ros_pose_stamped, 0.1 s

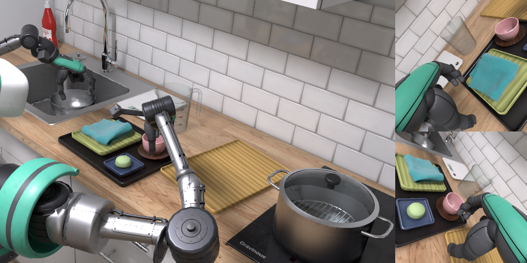R 475 -220 133, 18 9 -98, 87 45 20, 55, tips 15 12 124, 24 81 125, 6 82 125, -10 40 66, -21 39 60. L 575 115 149, 7 -6 -100, -76 64 -9, 65, tips 15 -6 124, 23 -87 125, 6 -87 126, -10 -40 66, -21 -39 59. Base. Camera -484 -757 779, 81 34 -48, 43 -90 8
right_pose: {position: {x: 0.4752, y: -0.2202, z: 0.1332}, orientation: {x: 0.515, y: 0.851, z: 0.086, w: 0.055}}
right_gripper: {position: 0.0548}
right_thumb: {thumb_x: 0.0146, thumb_y: 0.0117, thumb_z: 0.1245}
right_index: {index_x: 0.0240, index_y: 0.0813, index_z: 0.1254}
right_middle: {middle_x: 0.0062, middle_y: 0.0817, middle_z: 0.1253}
right_ring: {ring_x: -0.0097, ring_y: 0.0404, ring_z: 0.0662}
right_little: {little_x: -0.0211, little_y: 0.0391, little_z: 0.0596}
left_pose: {position: {x: 0.5754, y: 0.1153, z: 0.1488}, orientation: {x: -0.422, y: 0.906, z: -0.041, w: 0.018}}
left_gripper: {position: 0.0655}
left_thumb: {thumb_x: 0.0150, thumb_y: -0.0064, thumb_z: 0.1245}
left_index: {index_x: 0.0232, index_y: -0.0869, index_z: 0.1252}
left_middle: {middle_x: 0.0060, middle_y: -0.0869, middle_z: 0.1256}
left_ring: {ring_x: -0.0096, ring_y: -0.0404, ring_z: 0.0657}
left_little: {little_x: -0.0210, little_y: -0.0395, little_z: 0.0591}
base: {forward: 0.0000, left: 0.0000, turn_left: 0.000}

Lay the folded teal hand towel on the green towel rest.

right_pose: {position: {x: 0.4752, y: -0.2204, z: 0.1332}, orientation: {x: 0.515, y: 0.851, z: 0.086, w: 0.055}}
right_gripper: {position: 0.0549}
right_thumb: {thumb_x: 0.0146, thumb_y: 0.0118, thumb_z: 0.1245}
right_index: {index_x: 0.0240, index_y: 0.0815, index_z: 0.1254}
right_middle: {middle_x: 0.0061, middle_y: 0.0816, middle_z: 0.1252}
right_ring: {ring_x: -0.0098, ring_y: 0.0404, ring_z: 0.0662}
right_little: {little_x: -0.0208, little_y: 0.0390, little_z: 0.0597}
left_pose: {position: {x: 0.5765, y: 0.1222, z: 0.1524}, orientation: {x: -0.410, y: 0.911, z: -0.039, w: 0.014}}
left_gripper: {position: 0.0658}
left_thumb: {thumb_x: 0.0150, thumb_y: -0.0065, thumb_z: 0.1245}
left_middle: {middle_x: 0.0060, middle_y: -0.0872, middle_z: 0.1248}
left_ring: {ring_x: -0.0097, ring_y: -0.0405, ring_z: 0.0659}
left_little: {little_x: -0.0213, little_y: -0.0395, little_z: 0.0586}
base: {forward: 0.0000, left: 0.0001, turn_left: 0.000}
